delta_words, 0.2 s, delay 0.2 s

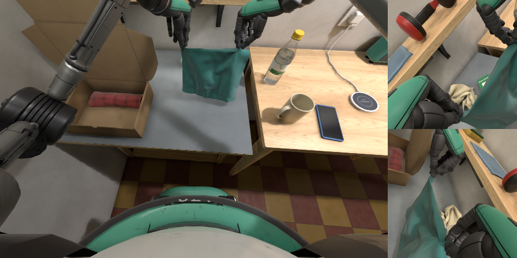R 147 281 434, -5 100 4, -76 -7 64, 0, tips 15 43 121, 18 55 126, 5 41 122, -13 47 121, -28 49 109. L -34 283 450, 2 100 7, -44 7 -90, 0, tips 13 -43 125, 23 -47 125, 5 -51 126, -13 -47 122, -28 -49 110. Base. Head 0 55. Camera 544, 0 89 46, 100 0 0

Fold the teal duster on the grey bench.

R right 1 down 26 away 15 tipaway 0 open 1t503518491i501483493m500499499r500500500l500500500 L left 1 down 26 away 15 tipaway 0t505470486i496514493m500509495r500499500l500500500 B500500500
